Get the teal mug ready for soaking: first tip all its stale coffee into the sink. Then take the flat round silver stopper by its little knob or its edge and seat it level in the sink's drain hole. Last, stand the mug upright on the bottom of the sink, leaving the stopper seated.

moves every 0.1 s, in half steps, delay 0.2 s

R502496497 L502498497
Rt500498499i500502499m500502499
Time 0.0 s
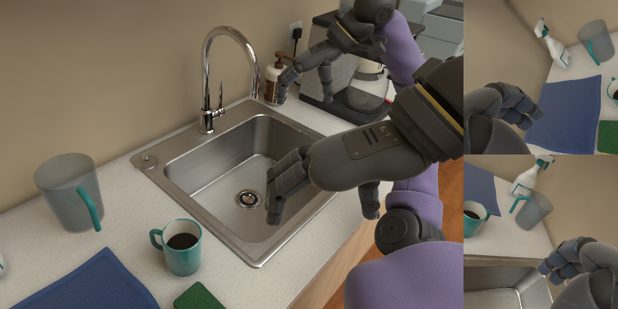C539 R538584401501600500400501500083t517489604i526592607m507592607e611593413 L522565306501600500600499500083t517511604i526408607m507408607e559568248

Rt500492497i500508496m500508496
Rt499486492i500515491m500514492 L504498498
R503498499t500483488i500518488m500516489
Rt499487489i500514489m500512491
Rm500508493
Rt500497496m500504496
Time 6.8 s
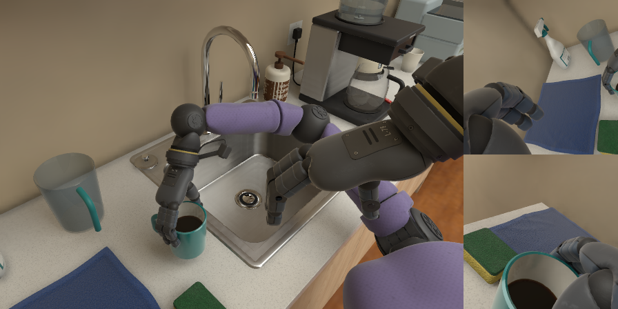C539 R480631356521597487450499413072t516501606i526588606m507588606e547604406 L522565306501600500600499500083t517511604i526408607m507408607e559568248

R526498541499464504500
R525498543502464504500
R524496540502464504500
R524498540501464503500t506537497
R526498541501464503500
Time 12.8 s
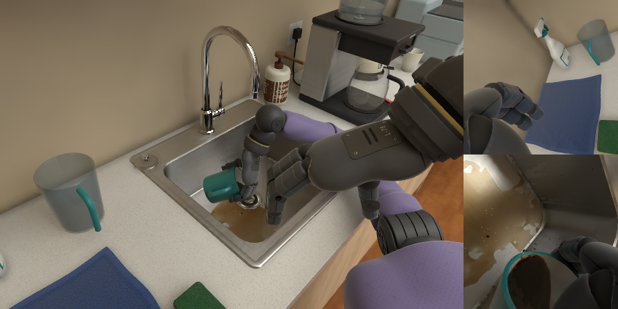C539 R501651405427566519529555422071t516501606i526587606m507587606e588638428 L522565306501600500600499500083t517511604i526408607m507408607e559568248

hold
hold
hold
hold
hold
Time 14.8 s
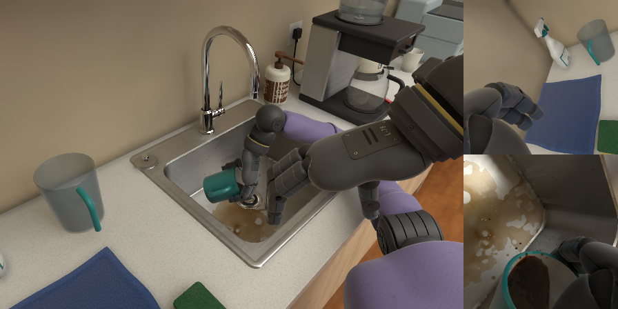C539 R501651405427566519529555422071t516501606i526587606m507587606e588638428 L522565306501600500600499500083t517511604i526408607m507408607e559568248

hold
Rt504540495i500469498m500483501
hold
hold
hold
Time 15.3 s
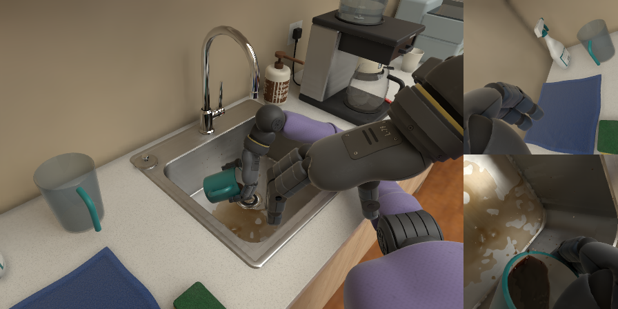C539 R501651405427566519529555422071t516501606i526587606m507587606e588638428 L522565306501600500600499500083t517511604i526408607m507408607e559568248

hold
hold
hold
hold
hold
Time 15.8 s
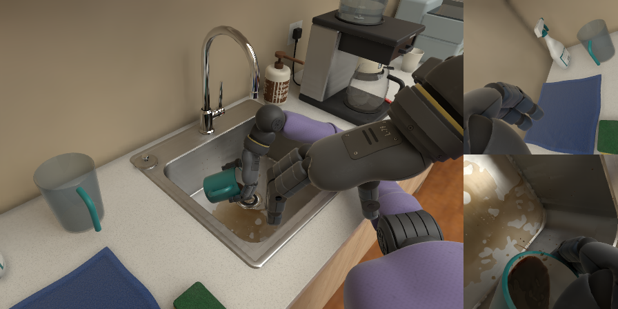C539 R501651405427566519529555422071t517501606i526587606m507587606e588638428 L522565306501600500600499500083t517511604i526408607m507408607e559568248

hold
hold
hold
hold
hold
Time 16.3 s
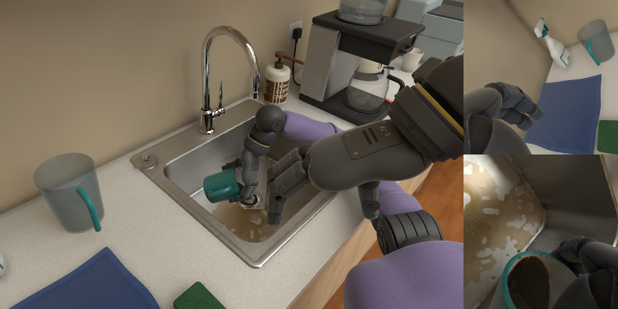C539 R501651405427566519529555422071t517501606i526588606m507587606e588638428 L522565306501600500600499500083t517511604i526408607m507408607e559568248

hold
hold
hold
hold
hold
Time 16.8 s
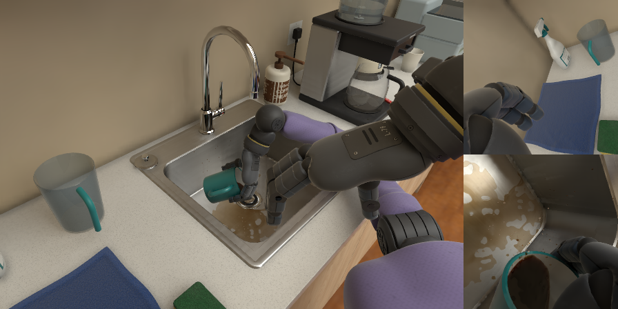C539 R501651405427566519529555422071t517501606i526588606m507587606e588638428 L522565306501600500600499500083t517511604i526408607m507408607e559568248

hold
hold
hold
hold
hold
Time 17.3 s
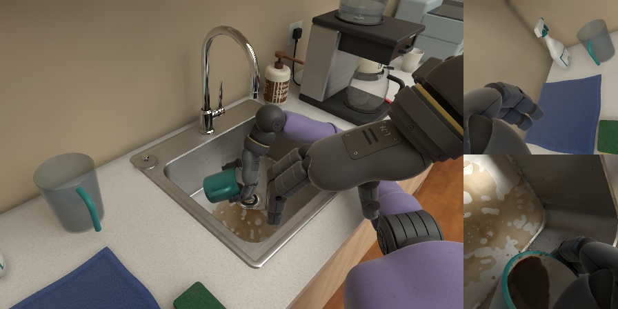C539 R501651405427566519529555422071t517501606i526588606m507587606e588638428 L522565306501600500600499500083t517511604i526408607m507408607e559568248

hold
hold
hold
hold
hold
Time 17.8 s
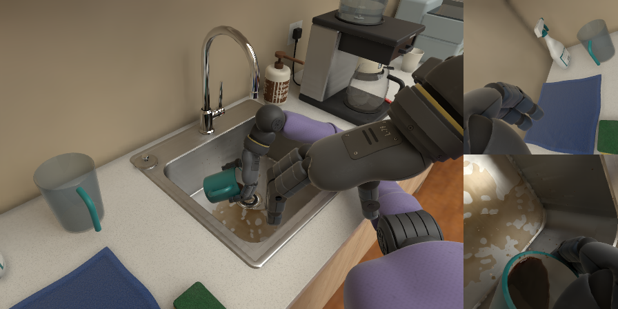C539 R501651405427566519529555422071t517501606i526588606m507587606e588638428 L522565306501600500600499500083t517511604i526408607m507408607e559568248

hold
R498492506503510502500
R493490514504522505500
R490490519506528506500
R488490521507530507500
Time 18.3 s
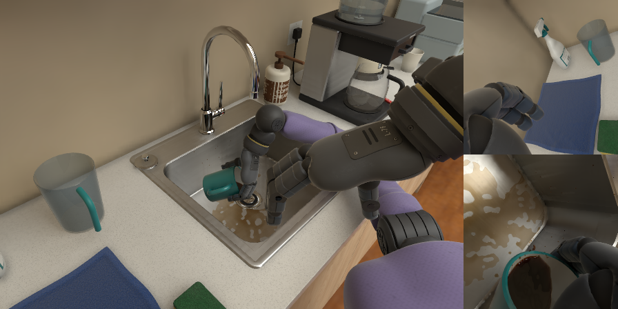C539 R501651407428565524525556421071t517501606i526587606m507587606e588638428 L522565306501600500600499500083t517511604i526408607m507408607e559568248

R488488521509530508500
R490488519509530508500t503541493i500467497m500481500
R491488518511530509500
R493488517512530510500
R495488516512528510500
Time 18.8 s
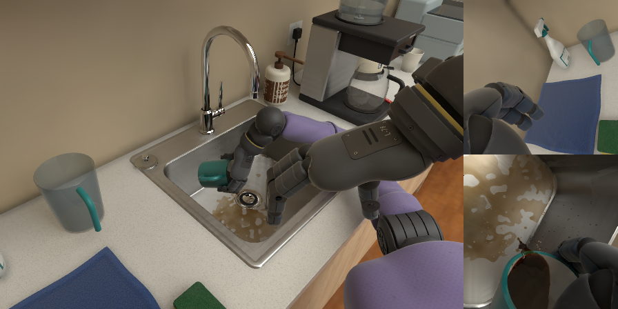C539 R497649414434558548498563422071t516501606i526587606m507587606e587636428 L522565306501600500600499500083t517511604i526408607m507408607e559568248

R493486514512528510500
R494486513514528512500
R495488511516526513500
R496490509517526511500
R496488509516526508500
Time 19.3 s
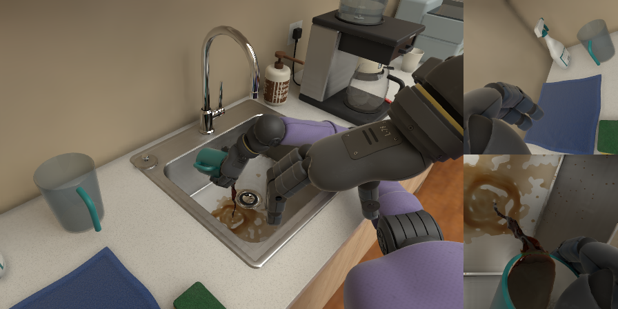C539 R495647419445544571472570435071t516501605i526587606m507587606e586633428 L522565306501600500600499500083t517511604i526408607m507408607e559568248

R495488508516526508500
R496488507518526509500
R495490504521524509500
R495490504521524509500
R495490504520526506500
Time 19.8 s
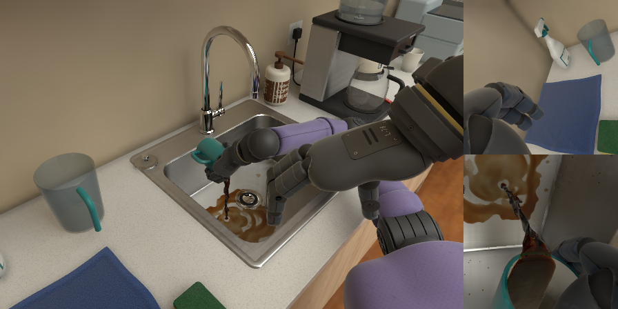C539 R493645423462527589452576456071t516500605i526587606m507587606e583625427 L522565306501600500600499500083t517511604i526408607m507408607e559568248

R495490504520526506500
R494492501521524504500e455456478
R494494501522524503500e452462475
R493492500522524503500
R493492500521522504500
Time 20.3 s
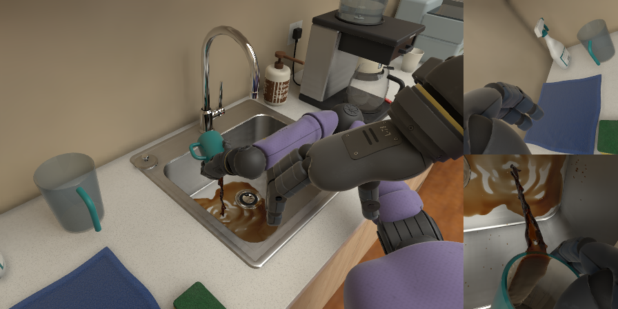C539 R492643424484507598441579485071t516501605i526587606m507587606e574612422 L522565306501600500600499500083t517511604i526408607m507408607e559568248

R496492499519518503500
R498494499513514502500
R498494499506508502500t504543492i500466496m500479500
R501494498
R504494498502500501500
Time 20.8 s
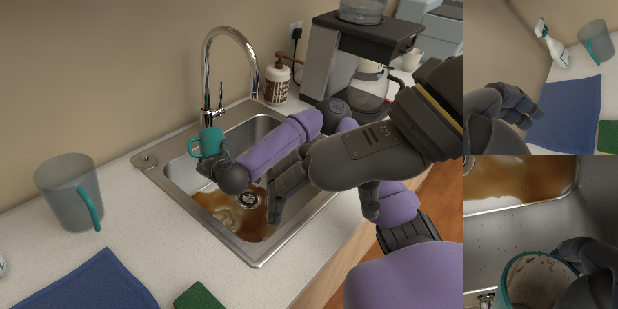C539 R490642425501491600438578508071t516501605i526587606m507587606e562604415 L522565306501600500600499500083t517511604i526408607m507408607e559568248

hold
hold
hold
hold
hold
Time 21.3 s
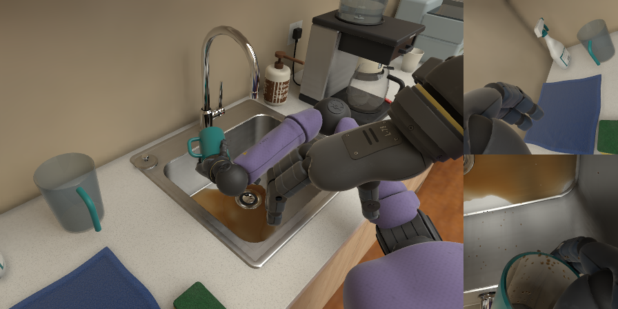C539 R490641425502490599438578509071t516500605i526586606m507586606e562604415 L522565306501600500600499500083t517511604i526408607m507408607e559568248

R505490496489502498500
R506486494476506496500
R505484492469506496500
R505484492466506497500
R507482493463508497500
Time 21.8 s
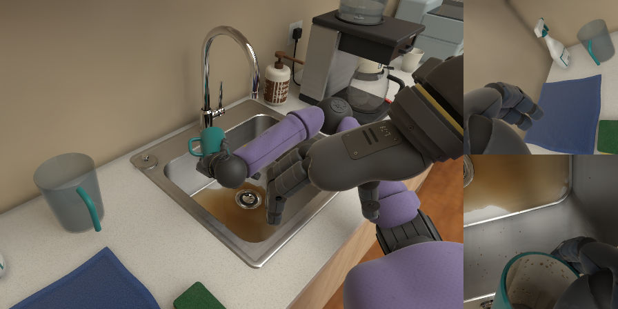C539 R491641424504502600440580501070t516500605i526586606m507586606e563604415 L522565306501600500600499500083t517511604i526408607m507408607e559568248

R507484493464508496500
R507484490464508496500
R505482492464508496500
R507482493464508496500
R507484493463508497500
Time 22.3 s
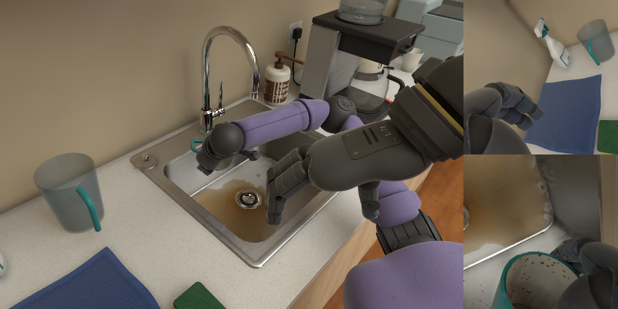C539 R492639422512536593442578477070t516500605i526586606m507586606e565603416 L522565306501600500600499500083t517511604i526408607m507408607e559568248

R507484493465506499500
R507484493466506497500
R507484490466510497500
R504484486465512499500
R502484479467516502500
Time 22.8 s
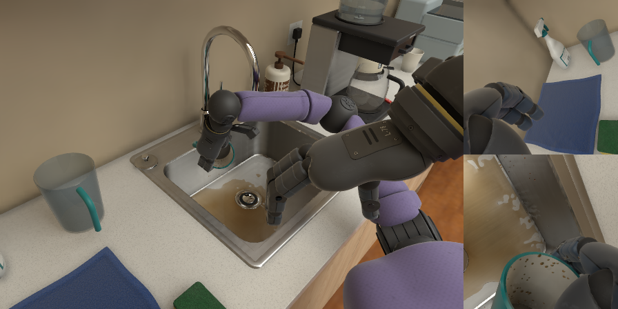C539 R494636421520564574442569456070t516500605i526586606m507586606e566603417 L522565306501600500600499500083t517511604i526408607m507408607e559568248

R501484472470518506500
R499486466472522510500
R498486463473524511500
R498486460476526511500
R497486457476526511500
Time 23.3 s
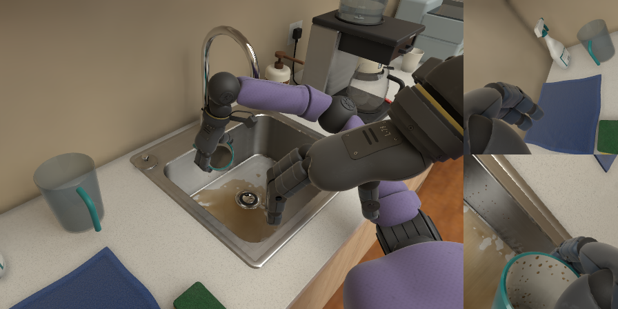C539 R493634413526584547431550448070t516500605i526586606m507586606e566604417 L522565306501600500600499500083t517511604i526408607m507408607e559568248

R496486455477526513500
R497486457477526513500e504512508
R499488458476526511500e506516509
R497490457476528511500
R494490451477528513500
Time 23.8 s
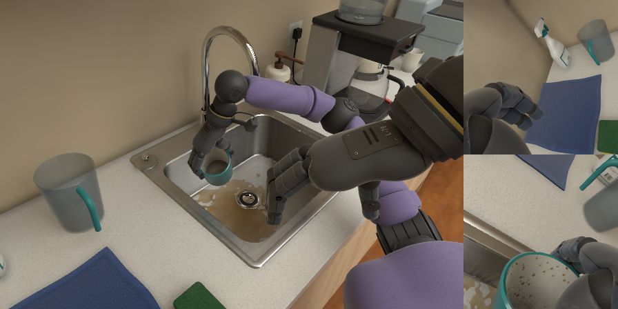C539 R492632401524595520414531458070t516501605i526586606m507586606e568605418 L522565306501600500600499500083t517511604i526408607m507408607e559568248

R492488442477526513500
R488490430476526511500
R481494416476526511500
R477498404478524512500
R474500397479522510500
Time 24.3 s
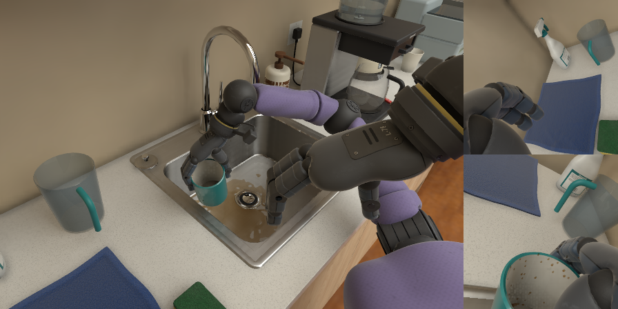C539 R488631385515599493404513477070t516500605i526586606m507586606e570608420 L522565306501600500600499500083t517511604i526408607m507408607e559568248

R473500396480520508500
R473502399482520510500e465480477
R478510414485518509500e465484477
R483520431488514507500
R492524461493508503500
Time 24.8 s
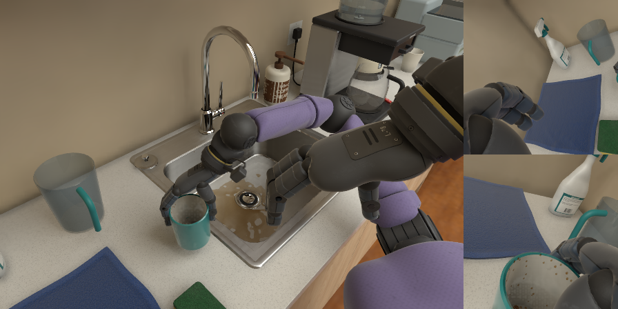C539 R480633357502596473400501495070t516501605i526586606m507586606e564602415 L522565306501600500600499500083t517511604i526408607m507408607e559568248

R499526487
R503522499
R503518499
R503508499499500502500
hold
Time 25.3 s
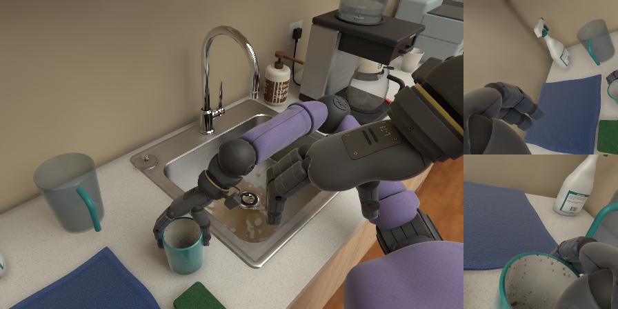C539 R478640351499595469400499500070t515500605i526586606m507586606e560601413 L522565307501600500600499500083t517511604i526408607m507408607e559568248

hold
R501500498
R501498498t502533497i500475499m500485501
R501496498t501511501i500491501m500495501
Rt500499500i500501500m500501500
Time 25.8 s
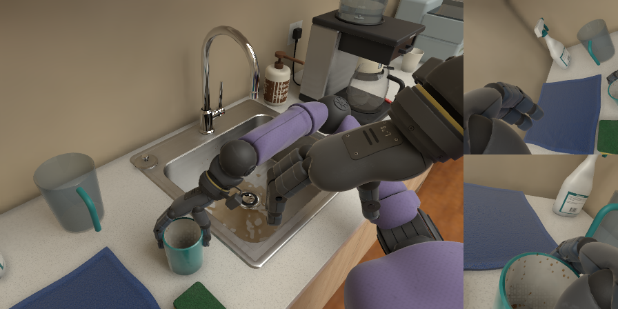C539 R478640351498595468400498500070t516500605i526586606m507586606e560602413 L522565306501600500600499500083t517511604i526408607m507408607e559568248

Rt500497500i500503500m500503500
Rt500495500i500504500m500504500
Rt501484496i500513495m500511496
Rt502484495i500513495m500506499
R502498497t502486494i500508497
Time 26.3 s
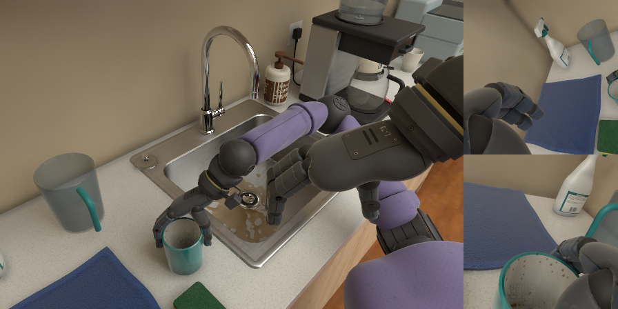C539 R478640351499595469400499500081t515495605i526591606m507591606e560602413 L522565306501600500600499500083t517511604i526408607m507408607e559568248

R501492498i500499501
R504466505t500502500i500497501
R504434512t500513506i500493503m500493503
R500414522500502500500t500511505i500487503m500487503
R494412534500506500500t500509504i500488502m500488502
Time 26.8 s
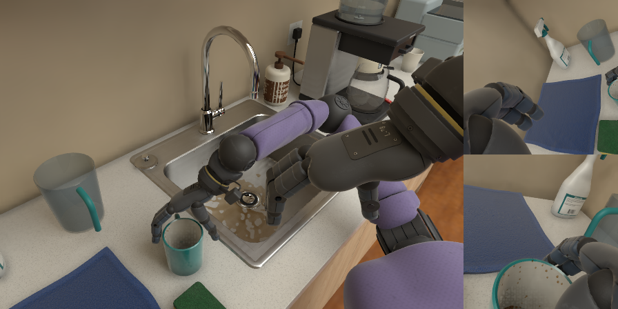C539 R478635352499595469400499500083t517481600i526597604m507597604e561601413 L522565306501600500600499500083t517511604i526408607m507408607e559568248

R483442558501518498500t500511502i500489501m500489501
R472476579503530499500t500510501i500488500m500488500
R462502590503534499500i500488500m500488500e497512505
R461514592501536498500t500512500i500489500m500489500
R462520590501536498500t500512500i500490500m500490500
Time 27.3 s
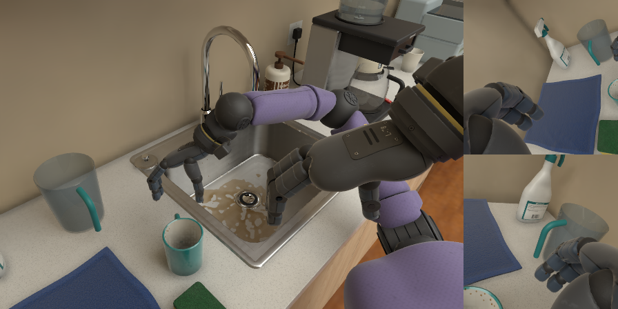C539 R473621367495595470401500517066t517498606i526579607m507579607e563597412 L522565306501600500600499500083t517511604i526408607m507408607e559568248

R463518588503536499500t500512500i500495500m500495500
R462516587503536499500t500502500m500498499
R461516589503536499500t500514499i500489498m500494499
R461518589503536499500t500503500i500497500m500498500
R461518589503536499500t501517497i500488497m500493499
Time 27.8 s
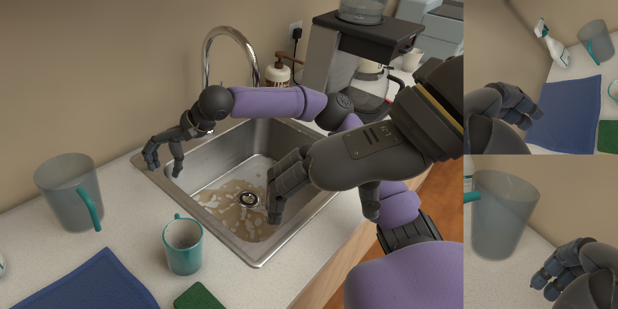C539 R462627393487596474413501549043t517510606i526569607m507569607e561599412 L522565306501600500600499500083t517511604i526408607m507408607e559568248

R462516587503536499500t500497500i500503500m500503500
R463516588503536499500
R463518588503536499500
R464518584503534499500
R469514568503528499500
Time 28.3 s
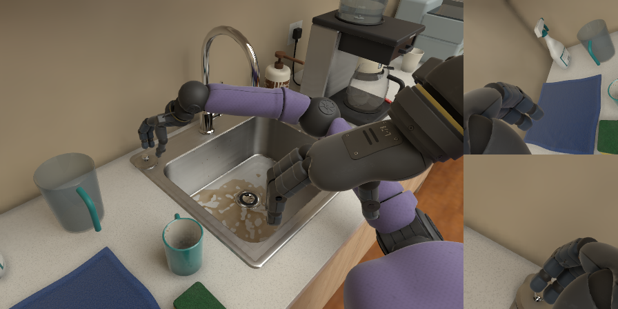C539 R451632419480596482434501575035t517516605i526566606m507566606e552600408 L522565306501600500600499500083t517511604i526408607m507408607e559568248

R479508551502522501500
R490502527502512501500
hold
hold
hold
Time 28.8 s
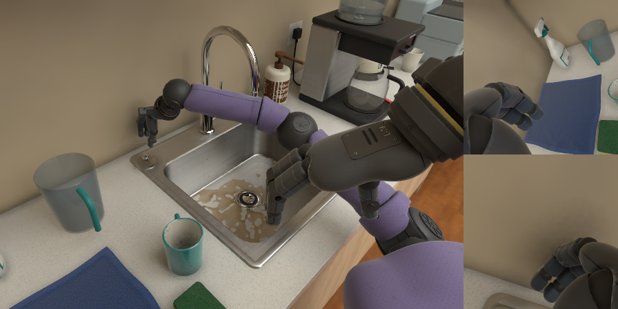C539 R444636433478597487450500587038t517513605i526567606m507567606e539605399 L522565306501600500600499500083t517511604i526408607m507408607e559568248

R505496496500500500500
hold
R502510494
R499534487
R497546486
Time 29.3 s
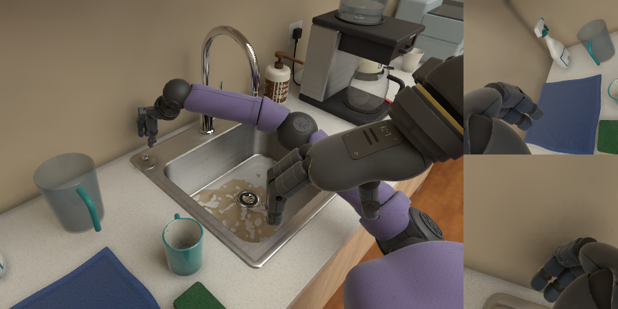C539 R444636433478597487450500587038t517513605i526567606m507567606e539605399 L522565306501600500600499500083t517511604i526408607m507408607e559568248

R496542488
R497536491t500504500i500499500
R498532492t501516497i500491498m500495499
R500522493t500505500i500498500m500499500
R501508496t501516496i500488497m500494499
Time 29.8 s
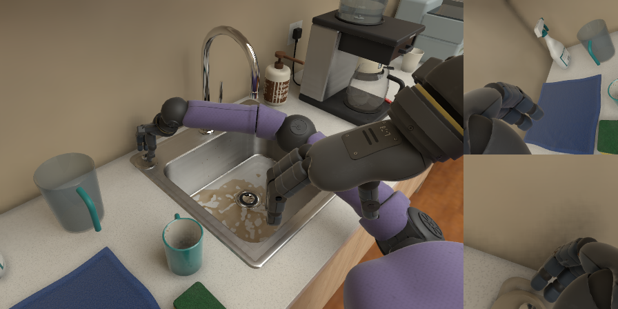C539 R442648431478597487450500587036t517515605i526567606m507567606e539608401 L522565306501600500600499500083t517511604i526408607m507408607e559568248

Rt502525491i500481494m500490498
Rt502520494i500485496m500492499
R504498498t501509498i500492498m500497500
Rt501502500i500497500m500500501
Rt501505499i500495499
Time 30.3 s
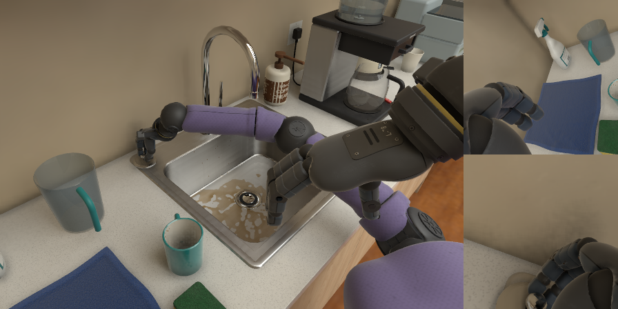C539 R441650430478597487450500587013t517529603i526558605m507558605e538609401 L522565306501600500600499500083t517511604i526408607m507408607e559568248

R508488496t502508498i500494499m500499500
R514470493
R518456490t502506499i500495499m500498500
R519452489t501501500i500497500m500499500
R515466491
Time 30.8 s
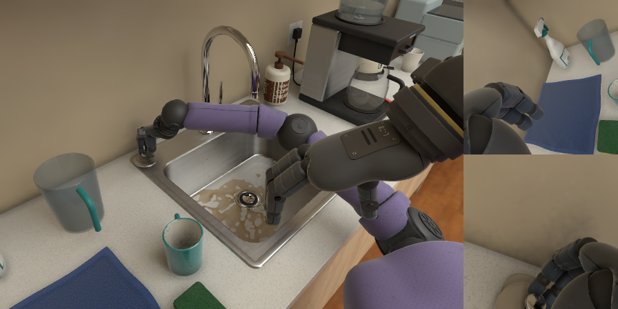C539 R443647430478597487450500587014t517528604i526558606m507558606e540607401 L522565307501600500600499500083t517511604i526408607m507408607e559568248

R509484494t502503499i500496499m500498500
hold
hold
R502494497i500497499
Rt501505499
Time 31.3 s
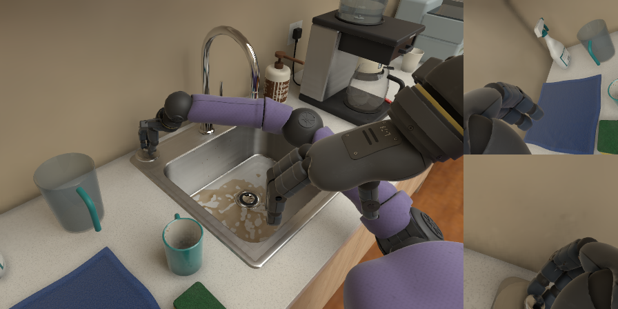C539 R445642428478597487450500587015t517527605i526557606m507557606e542604402 L522565306501600500600499500083t517511604i526408607m507408607e559568248

hold
hold
R535496490500508500500
R568496480500518500500
R594492473499524502500t501505499i500496499e576480545
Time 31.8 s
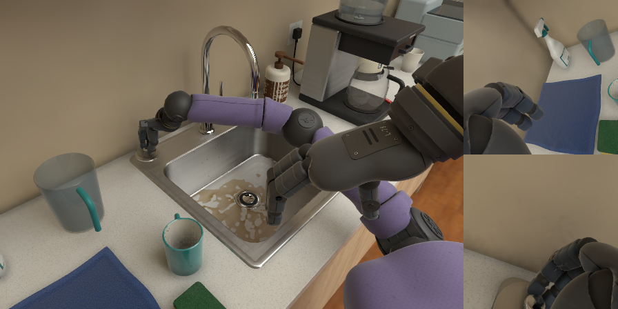C539 R445642428478597487451500587015t517527605i526557606m507557606e542604402 L522565306501600500600499500083t517511604i526408607m507408607e559568248

R604494470500526500500t501507499i500495499m500498500e578492544
R608498470501528498500t501508498i500494498m500497499
R609498469499528497500t502510497i500493498
R609496469498528499500t502511497m500496499
R610496472500530500500t503512496i500492497
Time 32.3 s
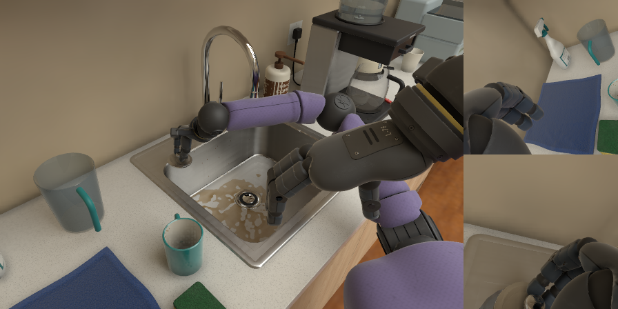C539 R471642421475596493472500596014t517527605i526557606m507557606e563600414 L522565306501600500600499500083t517511604i526408607m507408607e559568248

R611502477499532497500
R611506484499534497500t503513496i500490497m500495499
R607512494499536497500e543536521
R603518503499538497500e542524513
R594522514499540497500e545510508
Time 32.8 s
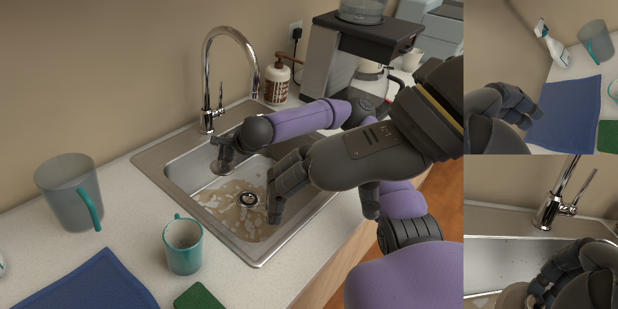C539 R500643415473596500501500600013t517528605i526557606m507557606e579607422 L522565306501600500600499500083t517511604i526408607m507408607e559568248

R584524522499540497500e545494501
R577530529499540497500e547478495
R569532533501538498500e543460485
R558526531501532498500e536454481
R544518524498524499500e524460482
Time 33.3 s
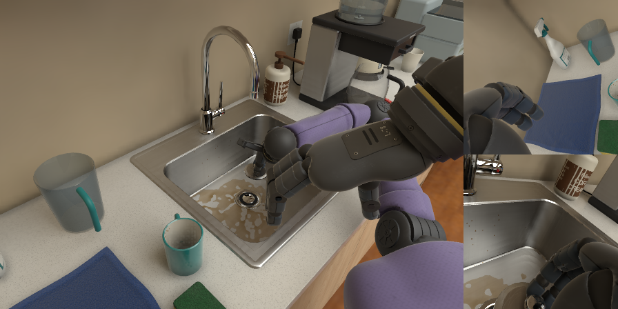C539 R522651421475596509537501593013t516528605i526556606m507556606e593610424 L522565306501600500600499500083t517511604i526408607m507408607e559568248

R526510512500514500500e509476489
Rt504511497i500492497
Rt504506498i500495498m500498499
Rt504505499i500497499
R500498500
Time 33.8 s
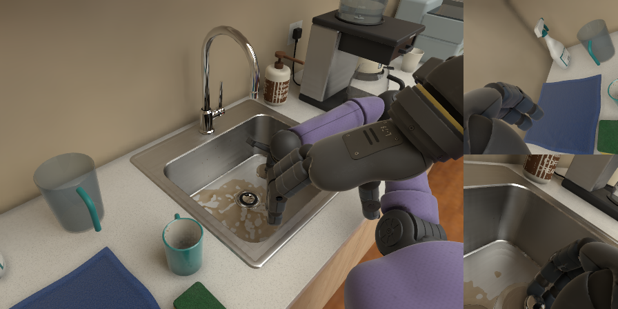C539 R530655425477596513550500586013t517528605i526557606m507556606e599601420 L522565306501600500600499500083t517511604i526408607m507408607e559568248

R491522506e482494498
R482550512e467502502
R475570520e458526513
R472582525498500499500
R471588526t501507498i500496499
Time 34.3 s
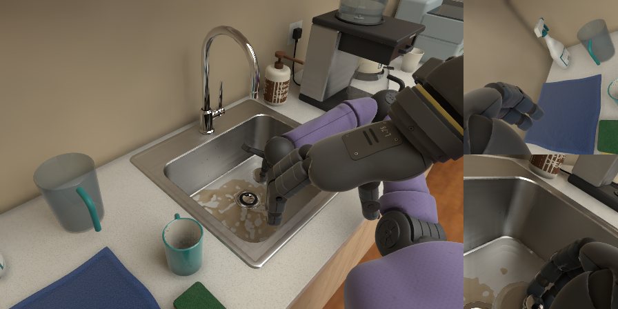C539 R527662427477596513550500586015t519527605i526557606m507557606e596601420 L522565306501600500600499500083t517511604i526408607m507408607e559568248

R470584523t501509497i500495498m500497499
R479572517t501510497i500494498
R489560509t502511497i500493498m500496499
R495542504t502509497i500494498
R502528501t502505499i500496499m500498500
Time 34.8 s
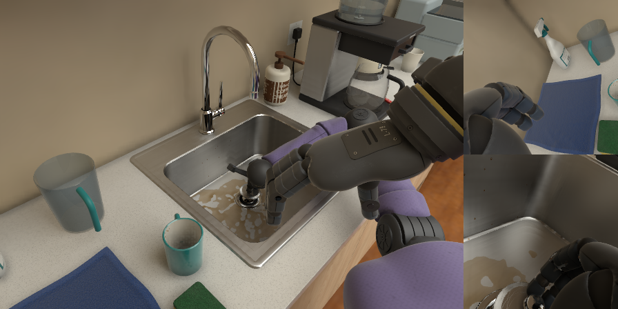C539 R519686434478597512550500586014t518527605i526557606m507557606e586617426 L522565306501600500600499500083t517511604i526408607m507408607e559568248

R504520498
R504516498
R503510499t502506498m500498499
Rt501507498
Rt501509497i500495498m500498499
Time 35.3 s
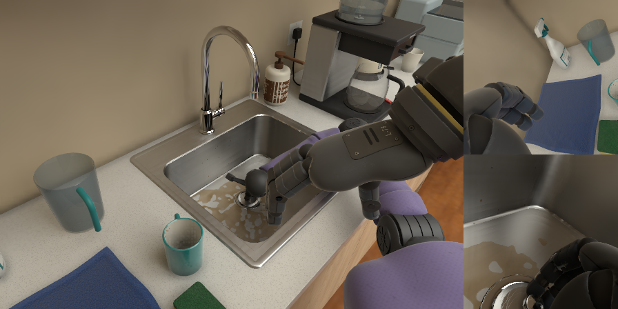C539 R519693434478597513550500586015t518527605i526557607m507557607e585626427 L522565306501600500600499500083t517511604i526408607m507408607e559568248

Rt502510497i500494498m500497499
Rt502513496i500493497
R504498498t502514495i500492497m500496499
R504496498t502512497i500493498m500497500
Rt501504499i500497499m500499500
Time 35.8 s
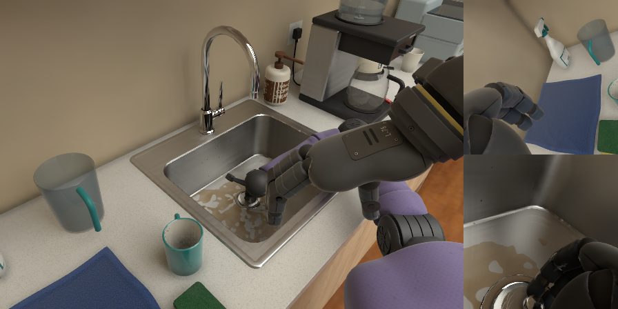C539 R519693434478597513550500587014t518527605i526556606m507556606e585626427 L522565306501600500600499500083t517511604i526408607m507408607e559568248

Rt500499500i500501500m500501500
Rt500496500i500503500m500503500
Rt500495500i500505500m500505500
Rt500492500i500507500m500507500
Rt499493500i500507500m500507500
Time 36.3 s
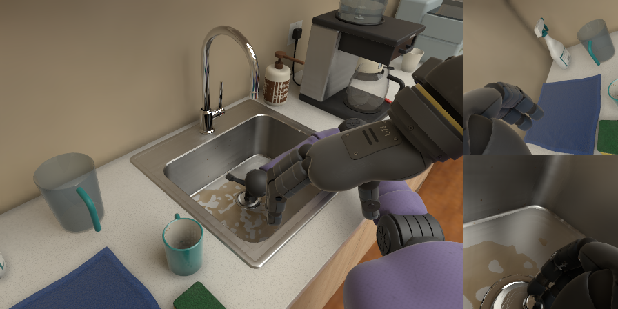C539 R519693434478597512550500586018t518525605i526558606m507558606e585626427 L522565306501600500600499500083t517511604i526408607m507408607e559568248

Ri500503500m500506500
R503494499t499495500i500504500m500508500
R508472496t500484500i500514500m500521499
R514444493m500516500
R521422490t500488500i500509500m500510500
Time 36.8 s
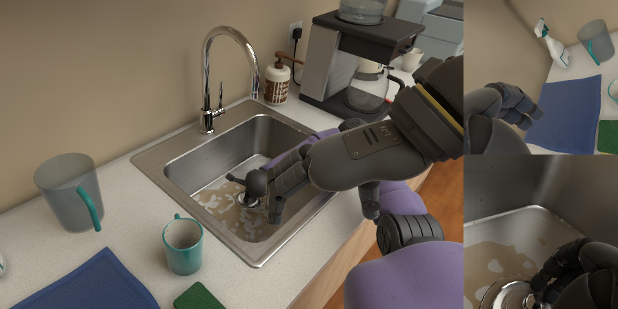C539 R519693434478597512550500586035t517516605i526567606m507567606e585626427 L522565306501600500600499500083t517511604i526408607m507408607e559568248

R523414487m500502500
R519426489e518444483
R515444491
R509468494
hold
